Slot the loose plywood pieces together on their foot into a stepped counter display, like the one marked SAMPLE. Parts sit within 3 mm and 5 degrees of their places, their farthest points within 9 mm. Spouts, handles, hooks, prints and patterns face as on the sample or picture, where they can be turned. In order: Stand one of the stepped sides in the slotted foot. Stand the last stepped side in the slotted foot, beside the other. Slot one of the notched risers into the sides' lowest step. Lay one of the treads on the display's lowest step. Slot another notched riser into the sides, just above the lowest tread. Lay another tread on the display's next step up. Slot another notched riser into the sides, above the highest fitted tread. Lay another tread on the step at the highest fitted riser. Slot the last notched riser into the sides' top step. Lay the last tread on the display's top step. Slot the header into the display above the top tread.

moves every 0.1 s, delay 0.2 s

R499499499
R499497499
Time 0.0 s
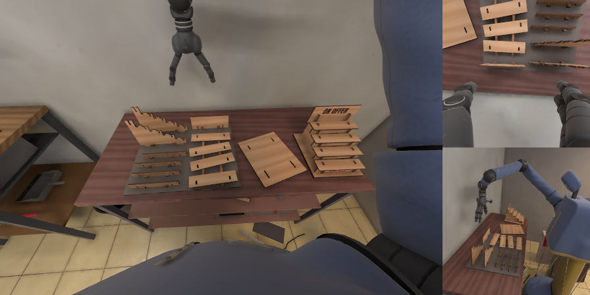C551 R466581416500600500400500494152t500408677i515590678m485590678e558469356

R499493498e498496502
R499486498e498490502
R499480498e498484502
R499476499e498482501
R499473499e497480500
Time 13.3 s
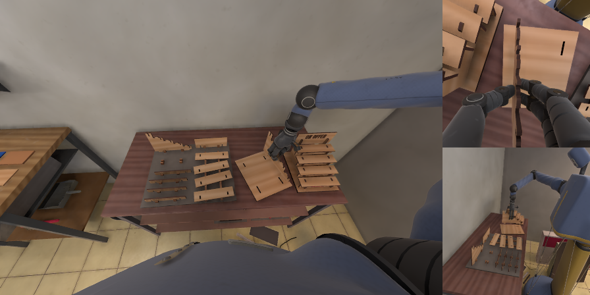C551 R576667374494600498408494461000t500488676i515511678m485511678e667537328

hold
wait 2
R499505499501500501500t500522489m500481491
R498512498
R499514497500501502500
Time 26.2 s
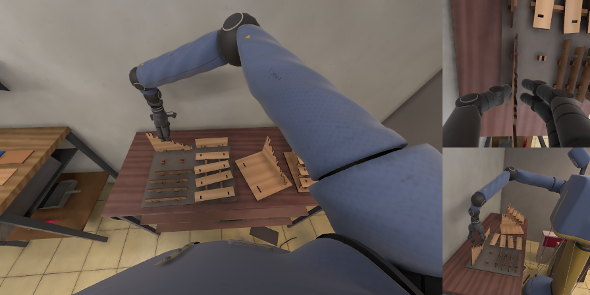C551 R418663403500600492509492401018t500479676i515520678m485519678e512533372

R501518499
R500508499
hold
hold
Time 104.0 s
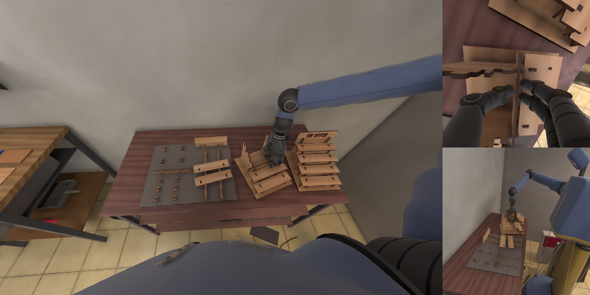C551 R567669366503600491540491409014t500481676i515518678m485518678e654533342

R499495499t500492500i500508500m500508500e500496499
R499490499t500484500i500516500m500516500
R498479499t500480500i500520500m500520500
R497468498
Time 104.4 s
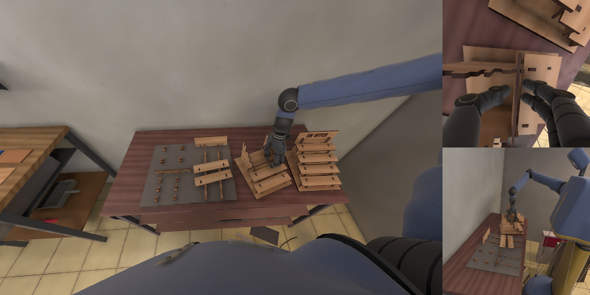C551 R567668366503600491540491409031t500472676i515526678m485526678e654531341

R489460496
R478457495500501500500e492476502
R466461493e482476511
R457471491501502499500e474482519
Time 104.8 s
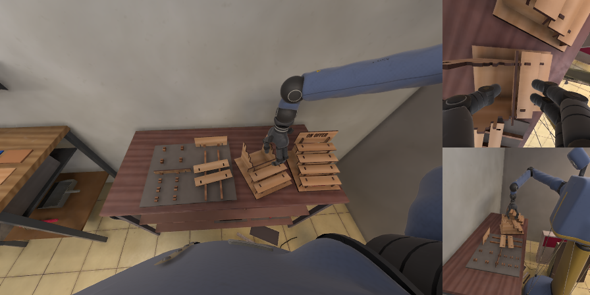C551 R562653365502600492539492408060t500458676i515540678m485540678e653523340

R451483490501502500500e468488524
R448491489501502500500
R447496488501502501500
R447501488501502501500
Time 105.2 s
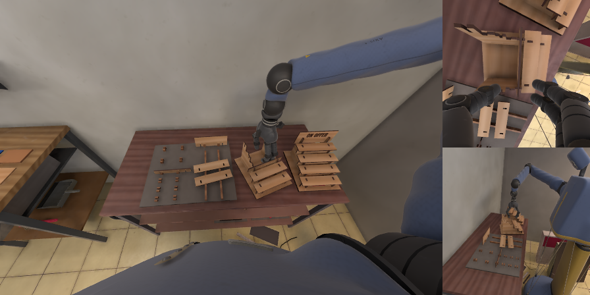C551 R544644362503600493537493407060t500458676i515541678m485541678e639516351

R447504489501502501500e456503528
R447505489501502501500e453503527
R448508489501503501500e453507525
R449512489501503501500
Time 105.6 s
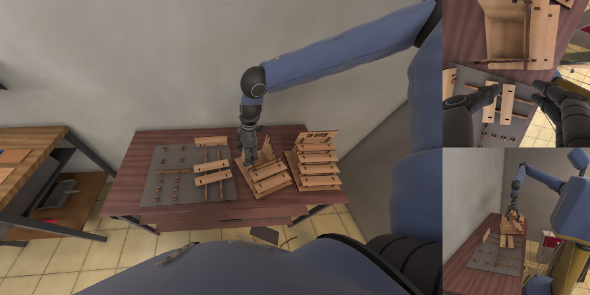C551 R524645357502600495534494406060t500458676i515541678m485541678e623516360

R452519489502502501500
R455525489
R461533491501501501500e459528518
R468540493501502501500e464532514
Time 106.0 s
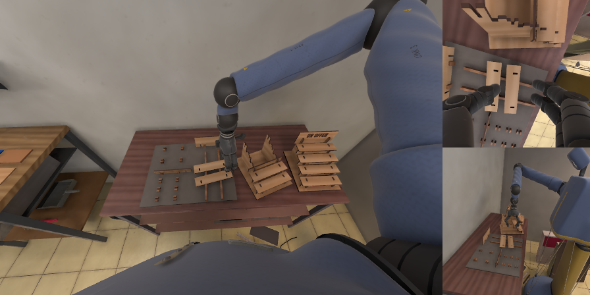C551 R504652353501600497531496405060t500458676i515541678m485541678e602520371

R478543495
R487542496
R494533498
R497523498
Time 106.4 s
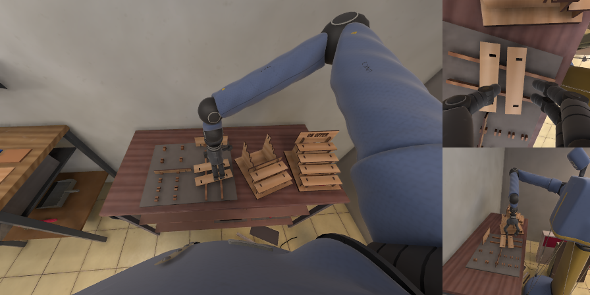C551 R492669350501600497529497404060t500458676i515541678m485541678e585532377

R499512498501500500500
R499504498
hold
hold
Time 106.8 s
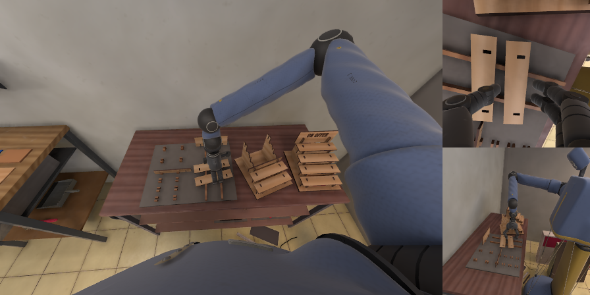C551 R491678350501600497529497404060t500458676i515541678m485541678e582542379

hold
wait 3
R496502498
R494506496
R493511496
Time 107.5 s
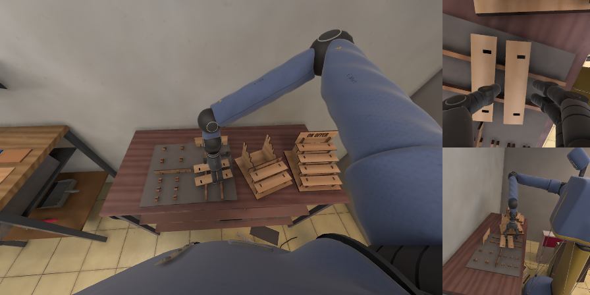C551 R491678350501600498529497404060t500458676i515541678m485541678e582542379

R494513496
R497513497e496508501
R499510497e500508501
R499505499
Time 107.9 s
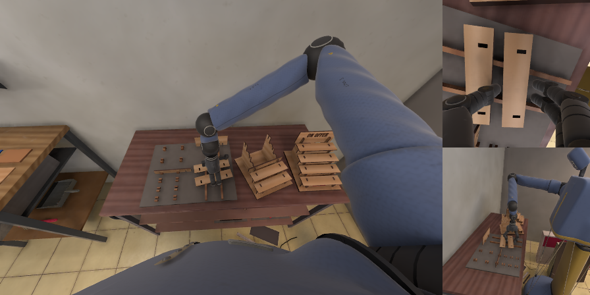C551 R489683349501600497529497404060t500458676i515541678m485541678e579546380

hold
hold
hold
R499499500t500504500i500496500m500496500
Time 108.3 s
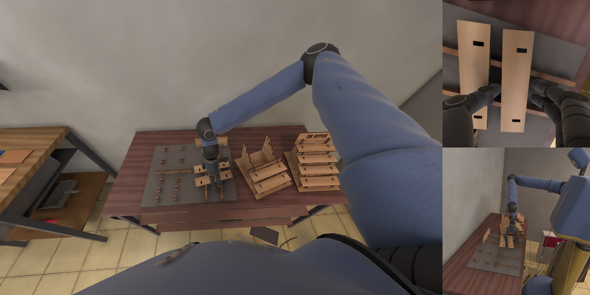C551 R488687349501600497529497404060t500458676i515541678m485541678e578550380

Ri500495500m500495500
R499500501t500504500i500495500m500495500
Rt500504500i500495500m500495500
Rt500504500i500495500m500495500
R499499499t500500501i500499500m500499500
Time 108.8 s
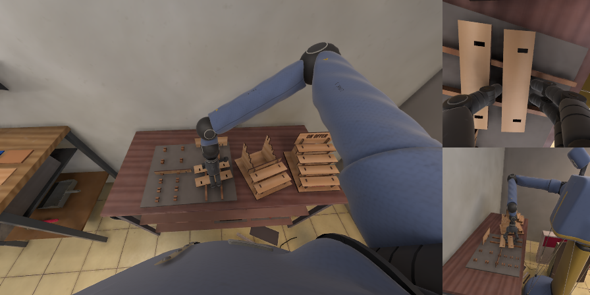C551 R488687349501600498529497404053t500461676i515537678m485537678e578550380

Rt500505499i500497499m500496499
Rt500511497i500493498m500493498
R499499499t500515496i500490497m500490497
R499497499i500490498
R499491499t500514497i500489498m500489498
R499484499500501500500
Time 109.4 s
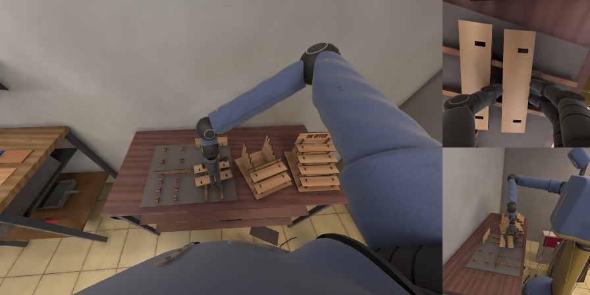C551 R488688349501600498529497404048t500464676i515534678m485534678e578550380

R499471499
R500459500500501500500
R501449500500502500500e512461496
R502446500500504500500e513459494
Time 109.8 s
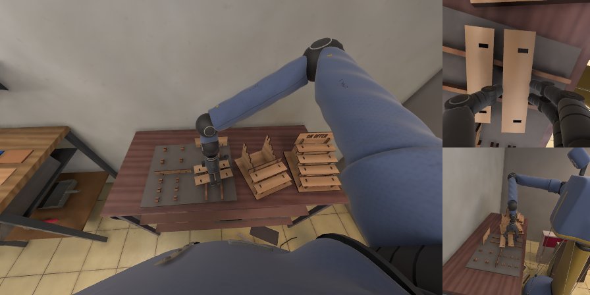C551 R488681349500600498529498404048t500464676i515534678m485534678e579546379

R504445500500507500500e514461491
R507449500500510499500e520466491
R511455501499513499500e523472490
R513464502499517500500e525477489
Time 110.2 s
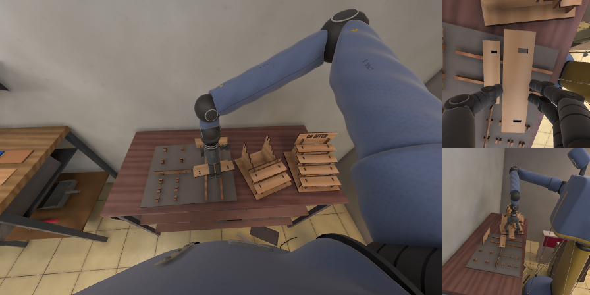C551 R490659350500600498523498403048t500464676i515534678m485534678e584529377

R518477503500523500500
R522485504500529499500
R526494504499532499500
R527498505499534500500
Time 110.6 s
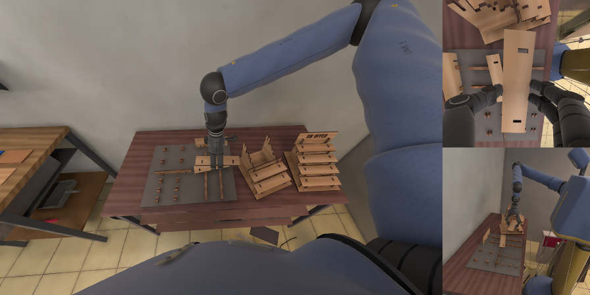C551 R496644351499600498498498400048t500464676i515534678m485534678e594518373

R527500504500534500500e537507488
R527500504500534499500e534505488
R527500504500534499500e535504486
R527501504500534499500e535505485
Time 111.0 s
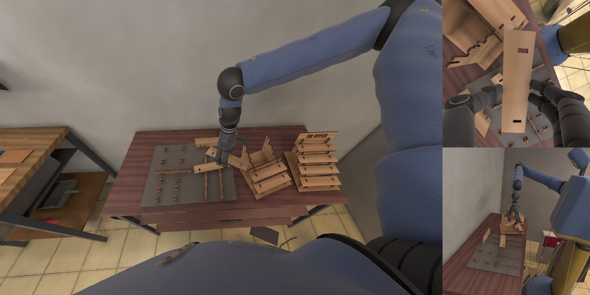C551 R507643353498600498451497413048t500464676i515534678m485534678e609520368

R527500504500534499500e534507485
R527499505501534499500e533503484
R527500505501534500500e528489481
R527500504500534500500e527487480
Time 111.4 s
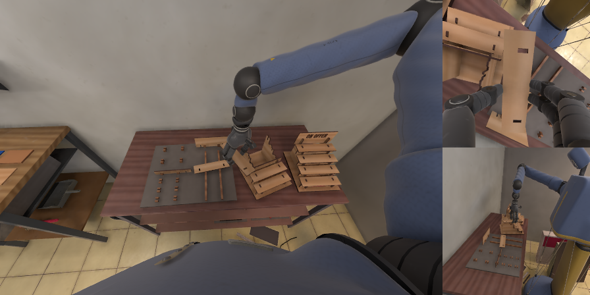C551 R519643356498600499415497448048t500464676i515534678m485534678e622522363

R527498504500534500500e529496480
R527499504500534499500e532504481
R528500505500534499500e530507481
R527500505500535499500e529507481
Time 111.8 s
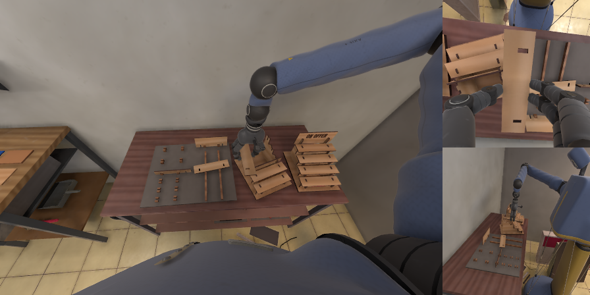C551 R531644359497600500400497496048t500464676i515534678m485534678e633519355

R527500504501535500500e528506479
R527500504501534499500e527506480
R527501504500534499500e524508481
R526504505500534499500e523510482
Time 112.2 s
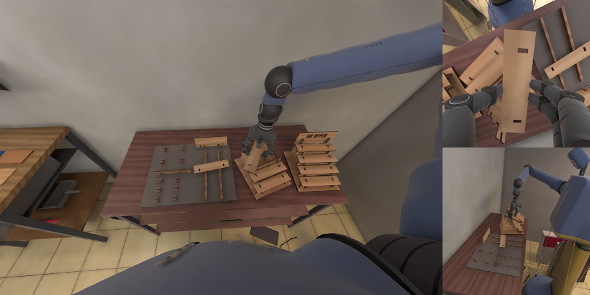C551 R543644361498600502411497545048t500464676i515534678m485534678e645521347

R524512504500531500500e521513483
R520520503501526500500
R514528502501519499500
R508531501500511499500
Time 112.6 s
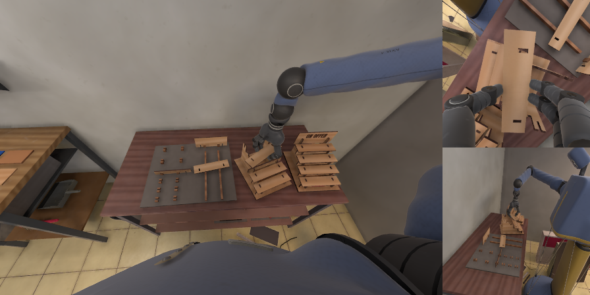C551 R554647364499600502443498582048t500464676i515534678m485534678e654524340

R503526500500505500500
R501519499e503512499
R500511498
R499506498
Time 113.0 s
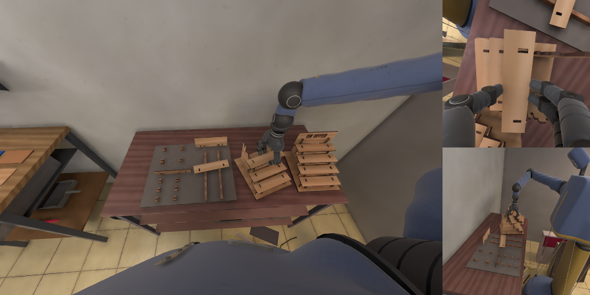C551 R559659365500600502460498592048t500464676i515534678m485534678e655533340

hold
hold
hold
hold
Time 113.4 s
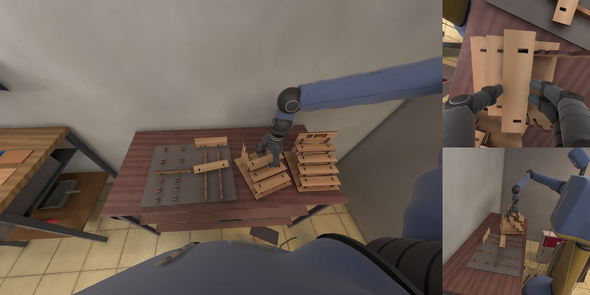C551 R559663365500600503460498592048t500464676i515534678m485534678e655534341

R499499499500501500500
hold
hold
hold
R498499501
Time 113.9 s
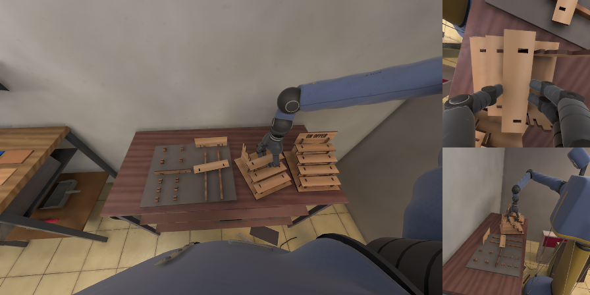C551 R559663365500600503461497592048t500464676i515534678m485534678e655535341

R498500502
R498501502
R498501502
hold
R499501499
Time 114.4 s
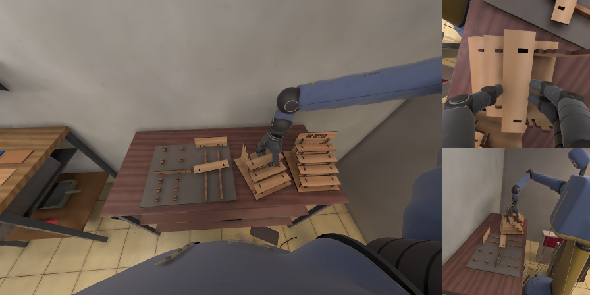C551 R559664366500600502461498592048t500464676i515534678m485534678e655535341

R499502498
R499503498
R499504499
R499505499
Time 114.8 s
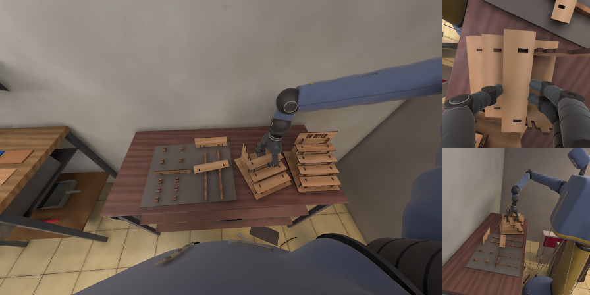C551 R559665366500600503461497592048t500464676i515534678m485534678e655536341

R499503499
hold
hold
hold
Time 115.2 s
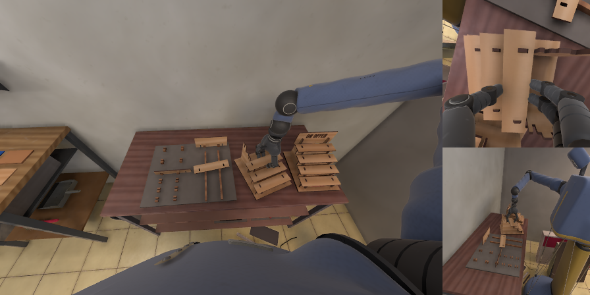C551 R559667366500600503461497592048t500464676i515534678m485534678e654537342

hold
Rt500507499i500495499m500495499
Rt500501500i500499500m500499500
Rt500499500i500502500m500502500
Rt500497500i500503500m500503500
Rt500496500i500504500m500504500
Rt500494500i500506500m500506500
R499498499t500496500
Ri500503500
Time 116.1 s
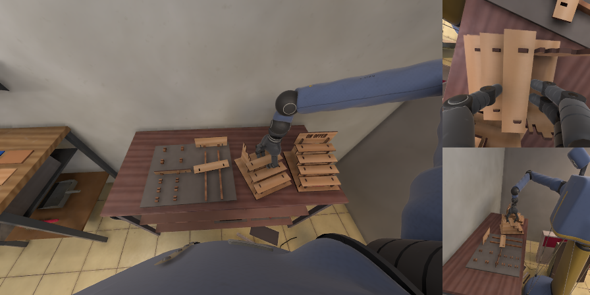C551 R559667366500600503461497592055t500460676i515538678m485538678e654537342

hold
hold
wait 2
R499492499t500508500i500492500m500491500
R499483499t500512500i500488500m500488500
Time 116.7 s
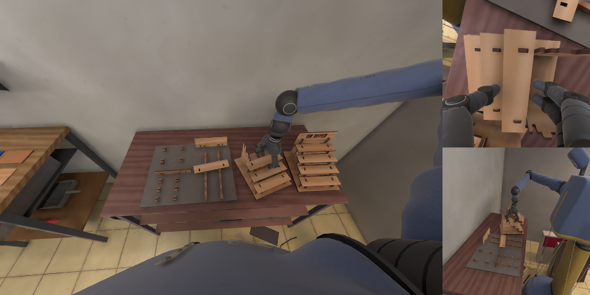C551 R559667366500600503461497592062t500457676i515541678m485542678e654537342

R498469499t500512500i500488500m500488500e506484492
R496459498500499500500t500512500i500488500m500488500e506477491
R492455498500495500500t500512500i500488500m500488500e502474493
R486458499500492500500t500503499i500497499m500497499e497477498
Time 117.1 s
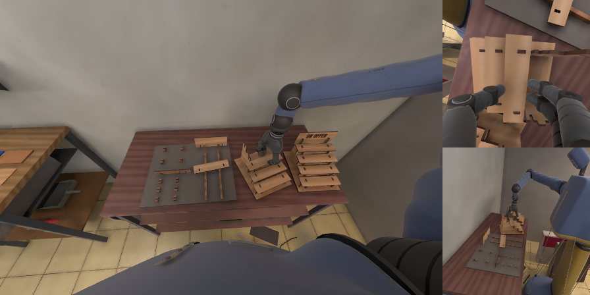C551 R558658366499600503461497592039t500469677i515530678m485530678e655533340

R479467500500487500500t500502500i500498500m500497500e490481505
R472477499500482500500t500502499i500498499m500498499
R461490498500475500500t500508498i500493499m500493499
R452502498500469500500t500500501i500500501m500499500e464498531
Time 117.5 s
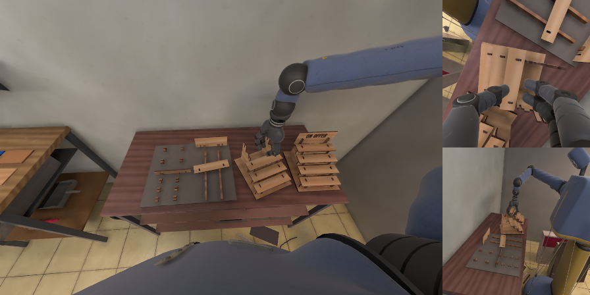C551 R550642366498600503444496583024t500476676i515523678m485522678e651521342

R446512498500466500500t500504499i500497499m500497499e456502536
R445516497500465501500t500499502i500500501m500500501e455507534
R446517497500465501500t500503499i500497499m500497499e457509531
R448516497501466501500t500499501i500500501m500501501e455511529
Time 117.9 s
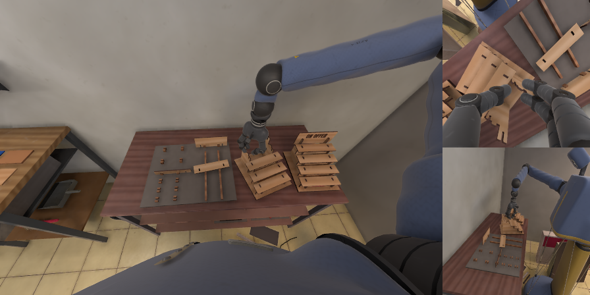C551 R532645365497600502415497553017t500480676i515520677m485519677e637520353

R447517497501466501500e452512528
R446517497500465502500e452511524
R446518498500465502500
R446517498500465501500
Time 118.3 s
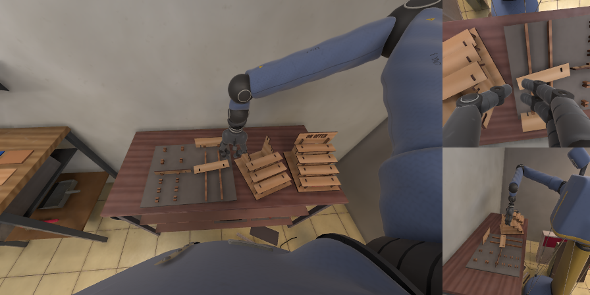C551 R507654364496600500400496498018t500479677i515520678m485519678e609524369

R446517498500465501500
R446517498500465501500e448510516
R446517497500465502500e444508512
R446517497500465501500e443507510
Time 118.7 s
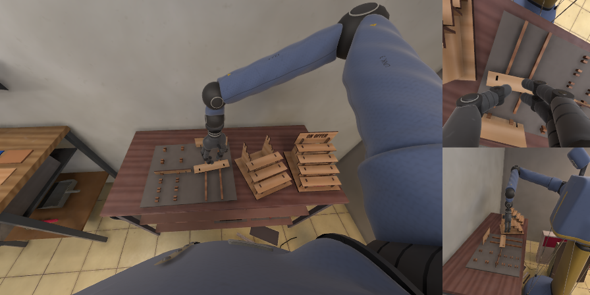C551 R487660363495600497411494454018t500479677i515520678m485520678e591528375

R446517497500465501500e441509507
R447516498500465501500e443509505
R446518498500465501500e440509502
R446517498500465501500e440507499
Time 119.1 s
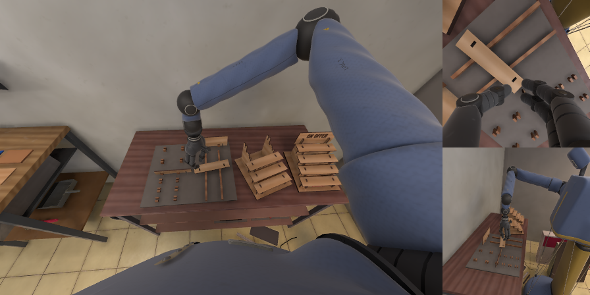C551 R465668362497600494445493416018t500479677i515520678m485520678e566530379

R450516497500467501500e441505495
R456514498500471501500
R467510498500479501500
R480505499501487501500
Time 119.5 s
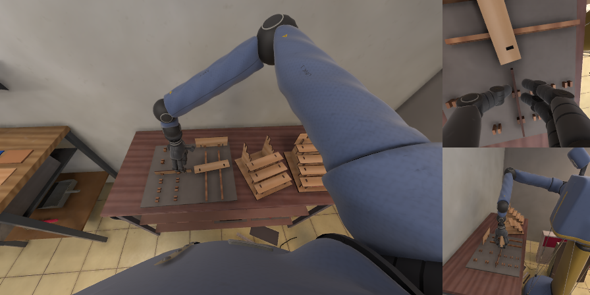C551 R442677361500600491497491400018t500479677i515520678m485520678e534534378

R491502499501494501500
hold
hold
hold
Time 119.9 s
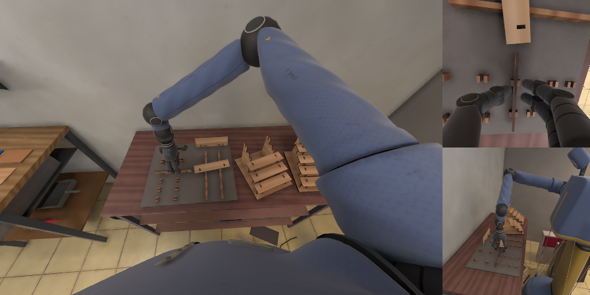C551 R436678361501600492509492401018t500479677i515520678m485520678e528534377

hold
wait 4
R501499499
hold
hold
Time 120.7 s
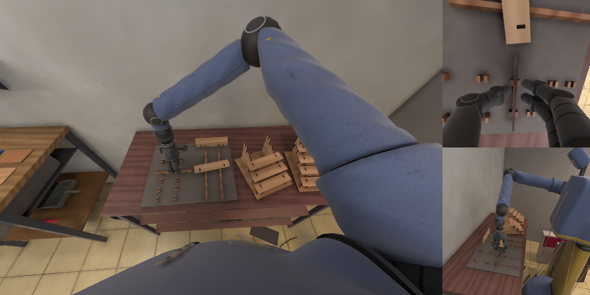C551 R437678361500600492509492401018t500479677i515520678m485520678e528534377

hold
R500506499
R500512498
R500516498
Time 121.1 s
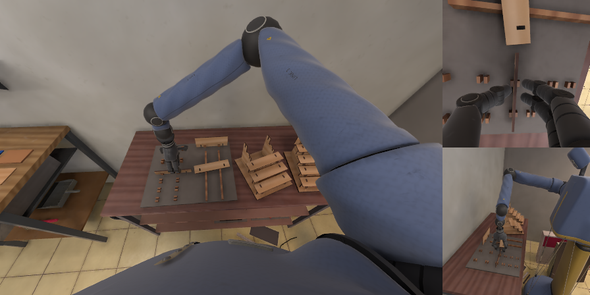C551 R437678361500600492509492401018t500479677i515520678m485520678e529534377

R500514499500499500500
R500509499
hold
hold
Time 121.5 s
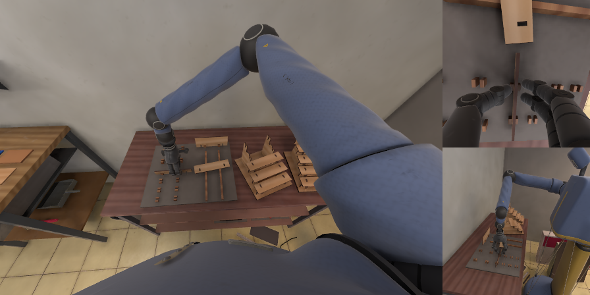C551 R437684361500600492509492401018t500479677i515520678m485520678e528539377

hold
R500500499t500505500i500495500m500495500
hold
R499501499t500505500i500494500m500495500
Rt500505500i500494500m500495500
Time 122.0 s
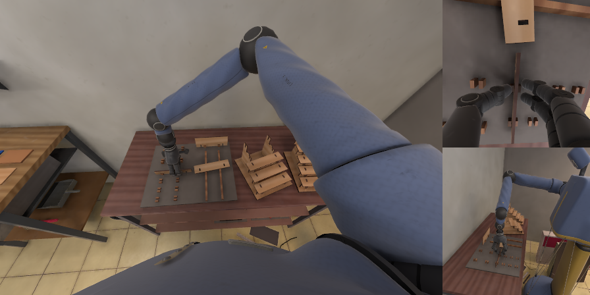C551 R437685361500600492510492401016t500480677i515519678m485519678e528540377

Rt500505500i500494500m500495500
R500499499t500505500i500494500m500495500
Rt500501499i500498499m500499499
Rt500510495i500492496m500493496
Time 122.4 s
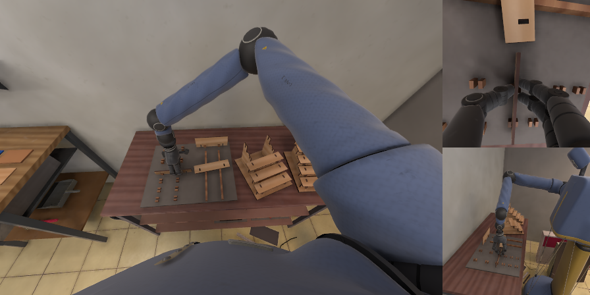C551 R437686361500600492510492401003t500486677i515512679m485512679e528540377

Rt500519490i500485492m500486493
R499497499t500525487i500480491m500481492
R499491499i500481491m500482492
R500483499e501486499
R501470499t500523488
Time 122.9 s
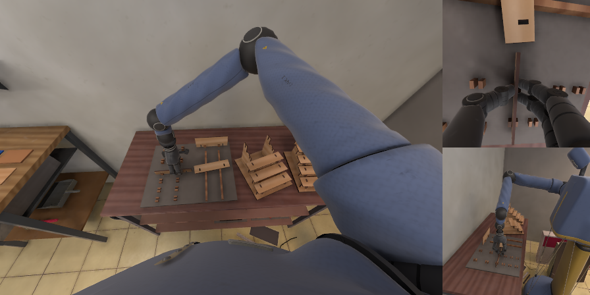C551 R437685361500600492510492401000t500488676i515511678m485511677e528540377

R502457499
R506448500
R512445500
R519446502500499499500e524460496
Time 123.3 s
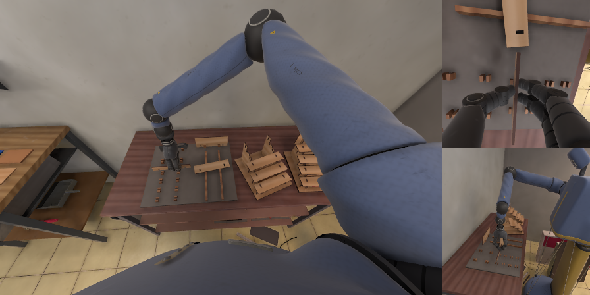C551 R438671361500600492510492401000t500488676i515511678m485511677e530531377

R526449502499497499500e529460495
R536456504499497499500
R543465505499497500500
R549474506499497500500
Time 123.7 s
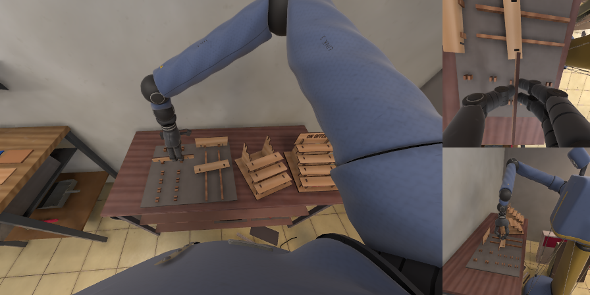C551 R448650362501600492512492401000t500488676i515511678m485511677e541514375

R554483506500496500500e551483494
R556491506500496499500e549486493
R555495505499496499500e550492493
R555497506499496499500e551496492
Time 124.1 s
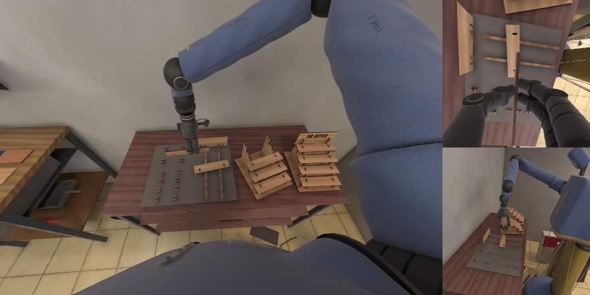C551 R469640365500600493517493402000t500488676i515511678m485511677e562504373

R556497506500496499500e552496490
R557497506500496499500e552496487
R556497506500496500500e552497485
R556498506500496500500e551498483
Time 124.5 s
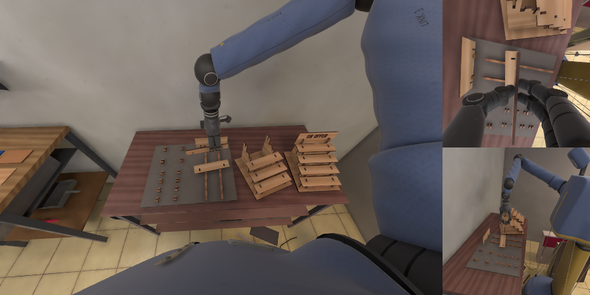C551 R496639369501600492524492403000t500488676i515511678m485511677e590500368

R556497506500496499500e549497481
R555497506500496499500e547498479
R556497506500496499500e549499477
R556498506500496499500e547501476
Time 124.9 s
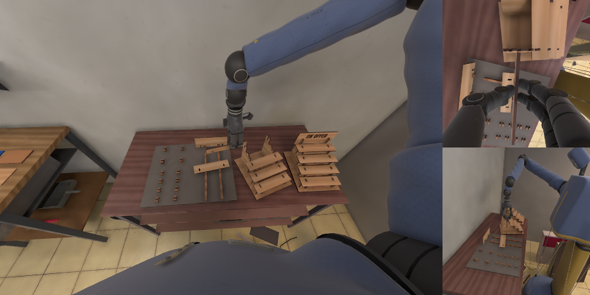C551 R520638372501600492529492405000t500488676i515511678m485511677e611498360

R555500506500496499500e546506476
R555504506500496499500e551522477
R554508506500496499500e550525477
R549517505500496499500
